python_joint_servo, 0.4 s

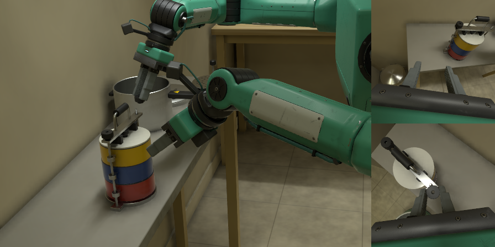R joints 89 25 -80 99 -105 76 35, 641 6 237, 36 30 -88, 64 -77 0, 26. L joints 79 90 -73 132 -103 46 23, 524 349 262, 69 -34 -64, -43 -90 1, 49. Torso joints 655. Base. Camera 328 1273 704, 15 -91 -39, -99 -13 -7
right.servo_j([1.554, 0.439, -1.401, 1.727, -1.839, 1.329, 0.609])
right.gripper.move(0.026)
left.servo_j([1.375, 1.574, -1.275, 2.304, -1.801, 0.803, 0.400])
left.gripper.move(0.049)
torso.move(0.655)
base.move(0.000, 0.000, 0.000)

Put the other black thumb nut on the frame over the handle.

right.servo_j([1.554, 0.417, -1.404, 1.702, -1.843, 1.327, 0.606])
right.gripper.move(0.020)
left.servo_j([1.375, 1.574, -1.275, 2.303, -1.800, 0.802, 0.399])
